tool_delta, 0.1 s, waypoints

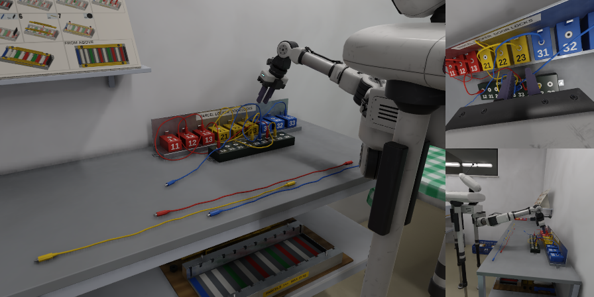R 162 335 1414, -37 90 21, 83 21 52, 24. Base. Camera 511, 0 36 93, 100 0 0

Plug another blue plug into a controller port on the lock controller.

R480454503501488516500 B499500500
